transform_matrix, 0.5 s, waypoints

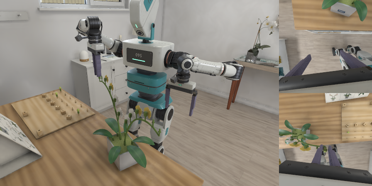R 454 -60 378, 1 2 -100, -40 -92 -3, 24. L 280 359 217, 0 0 -100, 0 -100 0, 128. Base. Camera 1100 652 713, -75 -50 -43, -57 82 2
right matrix: 0.918 -0.396 0.011 0.454 -0.396 -0.918 0.024 -0.060 0.001 -0.027 -1.000 0.378; gripper: 0.024
left matrix: 1.000 0.000 0.000 0.280 0.000 -1.000 -0.001 0.359 0.000 0.001 -1.000 0.217; gripper: 0.128
base: 0.000 0.000 0.000

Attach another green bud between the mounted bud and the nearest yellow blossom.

right matrix: 0.920 -0.392 0.011 0.457 -0.392 -0.919 0.024 -0.076 0.001 -0.027 -1.000 0.406
